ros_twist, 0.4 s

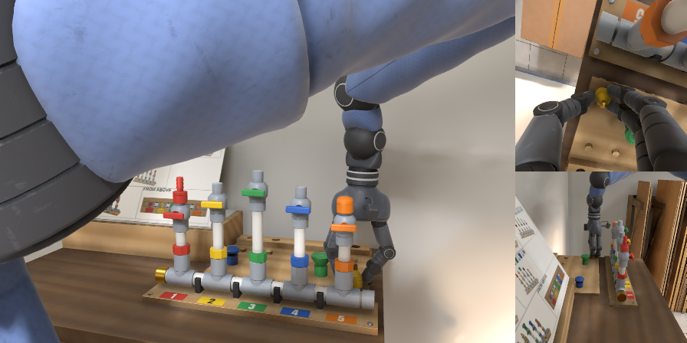R 711 -251 860, -2 2 -100, -47 88 3, 17, tips 0 -21 177, 15 19 178, -15 19 178. Camera -35 -471 1168, 85 51 -14, 51 -86 -1

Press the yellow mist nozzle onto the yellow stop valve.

twist: {linear: {x: 0.001, y: 0.000, z: 0.023}, angular: {x: 0.00, y: 0.00, z: 0.00}}
gripper: {position: 0.002}
thumb: {thumb_x: 0.000, thumb_y: 0.000, thumb_z: 0.000}
index: {index_x: 0.000, index_y: 0.000, index_z: 0.000}
middle: {middle_x: 0.000, middle_y: 0.000, middle_z: 0.000}
